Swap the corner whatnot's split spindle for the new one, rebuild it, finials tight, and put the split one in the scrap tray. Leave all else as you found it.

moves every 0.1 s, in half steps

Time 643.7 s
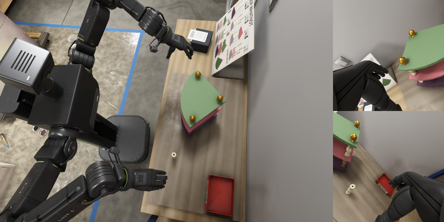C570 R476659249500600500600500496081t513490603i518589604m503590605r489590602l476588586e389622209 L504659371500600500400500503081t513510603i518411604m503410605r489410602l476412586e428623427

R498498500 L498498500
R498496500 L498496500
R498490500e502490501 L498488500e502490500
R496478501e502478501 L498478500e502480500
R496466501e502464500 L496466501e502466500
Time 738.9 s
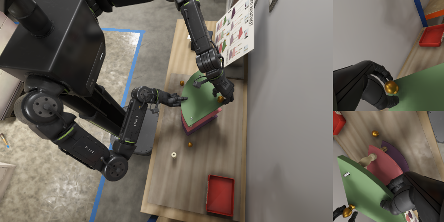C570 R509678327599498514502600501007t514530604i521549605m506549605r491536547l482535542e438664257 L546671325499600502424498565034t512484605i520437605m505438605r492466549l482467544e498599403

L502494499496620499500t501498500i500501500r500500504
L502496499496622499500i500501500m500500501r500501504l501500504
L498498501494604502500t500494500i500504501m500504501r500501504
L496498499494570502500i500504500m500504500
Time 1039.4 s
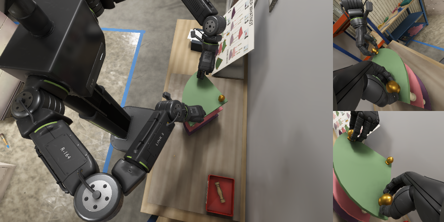C570 R517671305499600499594501535023t510521604i520556605m505558605r492534549l482534544e456603236 L528671357500600501515498599023t514478605i521441606m505444605r492466549l482467545e489607434

R501496496501380498500t500495500i500505500m500504500 L494496502498380501500t500505500i500496500m500496500
R505494496503390495500t501493500i500509500m500508500r500500503l501500503e502510501 L492496500496390501500t499508500i499493499m500492500r500500502l500500502e486444516
R506494498501392498500t502494500i500507500m501508499 L491496498496392501500i499495500l501500503e491486513
R502496499501386498500m501504500r500499503l500500502 L493498498498386501500r500499504e496520509
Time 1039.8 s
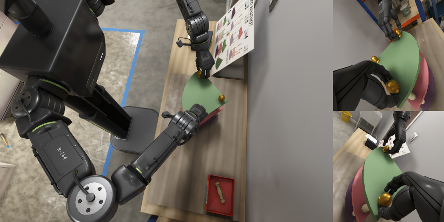C570 R517671304500600499560501580035t510516604i520563605m505563605r492533550l482533546e456602236 L528671357500600502459498591034t514483605i520436605m506438605r492467550l482467546e486598438

R498498501502376499500t502503500i500497500m501496500r500500502l500500501 L497498497498376499500t499498500i500504500m500502500r500500503
R497498503504366499500r500500502l500500501 L504496499498364494500r500499503l500500501
R497496505504374501500t501506500m500497500r500501503l500499503 L504494499498374494500t499494500i500505500r500500503l500500503e530528452
R495496504504410501500t500505500i500496500m500495500 L504494499498410494500t500494500i500505500m500504500l500500502
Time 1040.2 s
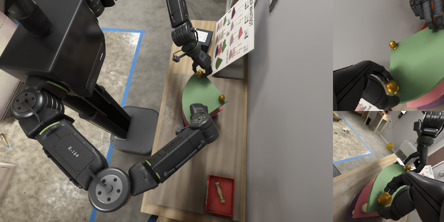C570 R517671304501600499488501599031t513518604i520561605m506562605r492533554l482533548e462612242 L527671357498600501407498538032t513483605i520439605m505438605r492466554l482467548e487604436

R496496501502450499500t500504500i500496500m500495500 L500496500499450496500t500495500i500505500m500504500
R494498502t500504500i500496500 Lt500495500i500506500m500504501
Rt500504500i500496500m500495500 Lt500500499i500506500m500504501
Rt500502500i500496500m500495500 Li500506500m500505500
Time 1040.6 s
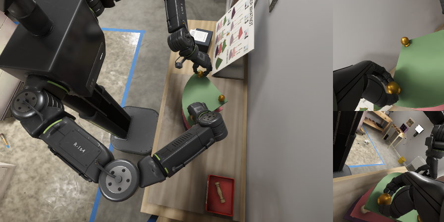C570 R517671305501600500467500594023t512521605i520557605m506557605r492534555l482532550e465613246 L528671357500600500401500517023t512479605i520444606m505443606r492466556l482467550e489605433

R498500501t500499500i500496500m500495500 Lt500501500i500501500m500506500
Rt500502500i499500500m500499500 Lm500506499
Rt501508498i500499499m499498498 Li499504499m500501499
R498500499500504500500t501513497i499497499m499496498r500500498l501501498 L496498499500504500500t501495499i499507498m500502498r500500499
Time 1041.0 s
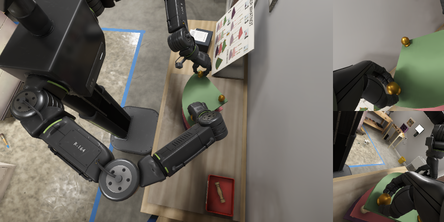C570 R517671305501600500467500594022t513521605i520556605m506555606r492534555l482532550e465613246 L528671357500600500401500517022t512480605i520444606m506447606r492466556l482467550e489605433

R498498499500538500500t501514496i500494498m499494497 L498498499500538500500t501490498i499509498m499504498r500500497l500500498
R497498503500582500500m500494498r500500497 L499500498500582500500t501488497i499509498m499506498
R497498503500614500500l500500498e450470441 L498500499500614500500l501500498e475476538
R497498505502624499500r499500498l500500498 L497498497498626501500t501488497i499510497m500506498r500500498l501499498
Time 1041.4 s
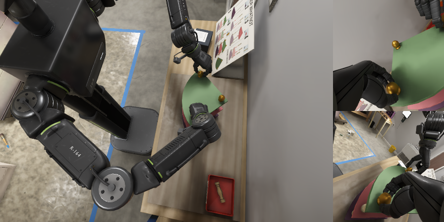C570 R517671305501600499500501600019t512523604i521555605m505554605r492534553l483533548e460611241 L528671356499600501412499548019t512479604i520446606m505448605r492466553l482467548e487604437

R497498505504622499500r499500498 L497498497498622499500r500500498e495456504
R499498504504616499500 L501498498496616499500i498510497r500500498l500500498
R499498504504610499500i498495499m500496499r500500498l500500498e487462489 L504498499497610497500t503489497r500500498l500500498e509504487
R497498505504612501500e495500495 L503498497498612499500
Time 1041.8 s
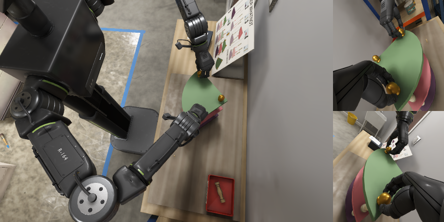C570 R517671304500600498561501579019t512523604i521555605m505554605r491534551l482533546e456602236 L528671356499600502460498592019t512479604i520446606m505448605r492466551l482467546e486599438

R498498507504624499500 L498498499496624499500t502488497m500505498r500500498l500500498
R502498506503636497500t504512497r500501498l500501498 L495496497496636501500
R504496505501646496500e541538541 L494496500494646502500e543554415
R505496503501630496500e553516554 L494496500495630504500t498488497m500503499r499499498l500499499
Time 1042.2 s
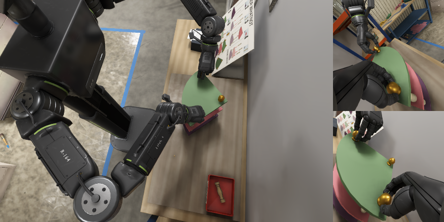C570 R517671305499600499595501531019t510523604i520555605m505554605r492534549l482534544e457606237 L528671356501600502519498598019t514479604i520446606m505449605r492466549l482467544e490608431

R503496503501588496500 L496496501497588503500
R501498502499526498500t503507498i500498499m500498499e517488516 L497496503498524501500t500493499i499505499m500502500r500500499
R496498501499454498500t500501500i500501500m500501500 L495498505500452500500t501499500i500499500m500500499r501501501l500501501
R496500499498400501500t501500500e463474465 L493498506502398499500t501500500i500498500m500499500e469478573
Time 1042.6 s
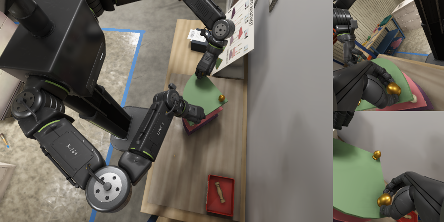C570 R518671305500600501600500494021t510521604i520554605m505554605r492535548l482534543e461606241 L528671356500600500554500584020t512480605i520446606m505448605r492466548l482466543e493610425

R493500498498372501500t500499500i500502500m500502500 L494498508500370500500t502501500i500498500m500498500e461462584
R495498497500366500500t500499500i500503500m500502500e476468480 L496496507500366500500t501502500i500498500m500499500e465442566
R499496498501376498500t499498500i500503500m500503500e487462491 L497496505498374499500t501503500i500498500m500500499
R504496499501388498500t501493500i500509500m500509500r500500502l500500501 L497496503496386499500t500508500i499491499m500492499r500500502l500500501
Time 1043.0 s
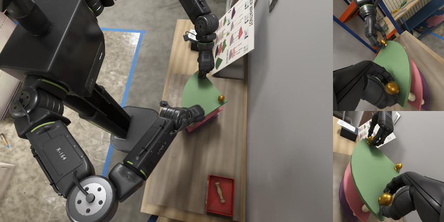C570 R516671305498600499580502560026t510520604i520558605m505558605r492535548l482534543e455600236 L528671357500600502487498599026t514482604i521442606m505444606r493467549l482467544e487602437

R506494498501396496500m500509499r500498503l500499504e505534503 L494498502496394499500t499506500i499490498m500489499r499499504l501501502e489458511
R504496499501394498500t502495500i500506500r500499505 L492496500496394499500t499503500m500489499l500500504e492504515
R498496501504386499500t502502500i500500501m500499500r500500506l501499506 L493496498498388499500t499496500i500501500m501500500r499500505l500500505
R496498501504374499500t501505500i500499500m500499500 L499494496497374497500t500494499m500503500
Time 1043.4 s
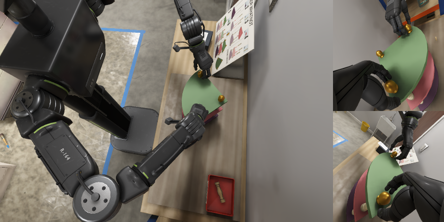C570 R517671304500600498533502594039t512514604i520565605m505566605r492533553l482533547e457606237 L527671357498600502434498575040t513486605i520433605m505434605r492466553l482467548e485599439

R497498503504366499500t501509499i500497500m500496500r500501501l501500502 L506494498497364497500t500498500i500500501m500500501e527532457
R497498503504388499500t500503500i500497500m500498500r500500501l500500501 L504494499496388495500t500495500i500503500m500502500
R497498503502428499500t500504500i500495500m500496500 L502496499499428496500i500506500m500504501
Rm500496500 Li500506500m500505500
